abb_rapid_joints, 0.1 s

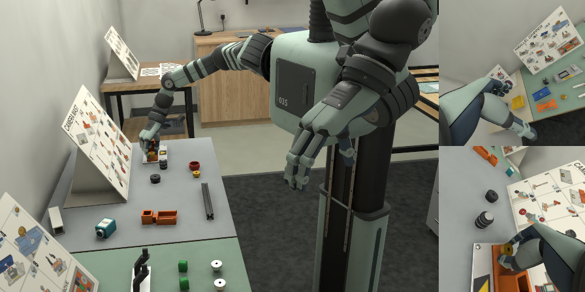R joints 127 107 32 69 43 -28 -141, 293 -596 33, 0 0 -100, 92 39 0, 15, tips 15 21 105, 12 58 105, 5 38 58, -8 35 53. L joints 154 -10 -77 113 -72 -22 -13, 397 396 442, 0 0 -100, -100 0 0, 81, tips 13 10 103, 18 -89 104, 3 -89 105, -11 -90 102. Torso joints 821. Base. Camera 750 774 710, -43 -80 -42, -87 49 -3
T_ROB_R: MoveAbsJ [127.2,107.4,31.8,69.2,42.9,-28.2,-140.9], vmax, fine, tool0;
T_ROB_R: g_MoveTo 14.6;
T_ROB_R: Set_thumb [14.7,20.9,104.7];
T_ROB_R: Set_index [12.4,58.2,105.4];
T_ROB_R: Set_middle [5.2,38.1,57.9];
T_ROB_R: Set_ring [-8.4,34.9,52.5];
T_ROB_L: MoveAbsJ [154.3,-10.4,-77.4,113.3,-72.5,-21.7,-13.1], vmax, fine, tool0;
T_ROB_L: g_MoveTo 80.6;
T_ROB_L: Set_thumb [12.6,10.3,103.3];
T_ROB_L: Set_index [17.7,-89.0,104.3];
T_ROB_L: Set_middle [3.4,-89.5,105.3];
T_ROB_L: Set_ring [-10.5,-90.1,102.1];
Set_torso [820.7];
Set_base [0.0,0.0,0.0];

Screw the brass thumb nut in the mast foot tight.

T_ROB_R: MoveAbsJ [127.2,107.3,31.7,69.2,42.9,-28.2,-140.9], vmax, fine, tool0;
T_ROB_R: g_MoveTo 16.9;
T_ROB_R: Set_thumb [4.7,19.9,104.7];
T_ROB_R: Set_index [21.4,58.2,105.4];
T_ROB_R: Set_middle [5.1,38.1,57.1];
T_ROB_R: Set_ring [-8.3,34.9,51.8];
